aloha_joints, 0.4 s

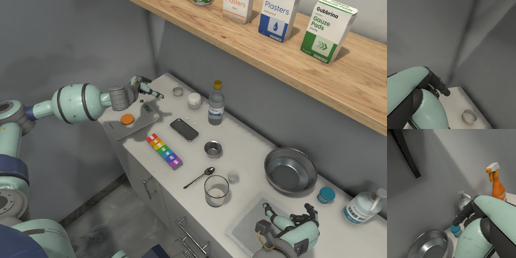R joints 37 31 -20 139 18 -101 102, 539 -173 1059, 58 58 -58, 71 -71 0, 57, tips 15 -3 124, 15 96 125, 6 43 74, -10 40 66. L joints 67 74 -66 113 28 -75 139, 617 452 999, 75 -16 -65, -21 -98 0, 61, tips 15 5 124, 15 -99 125, 6 -44 74, -10 -41 66. Torso joints 349. Camera 226 -186 1647, 43 46 -78, 71 -70 -2
[1.168, 1.287, -1.156, 1.971, 0.482, -1.309, 2.434, 0.64, 0.015, 0.005, 0.124, 0.015, -0.099, 0.125, 0.006, -0.044, 0.074, -0.010, -0.041, 0.066, 0.653, 0.538, -0.350, 2.417, 0.319, -1.754, 1.788, 0.60, 0.015, -0.003, 0.124, 0.015, 0.096, 0.125, 0.006, 0.043, 0.074, -0.010, 0.040, 0.066, 0.349]

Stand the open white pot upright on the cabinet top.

done
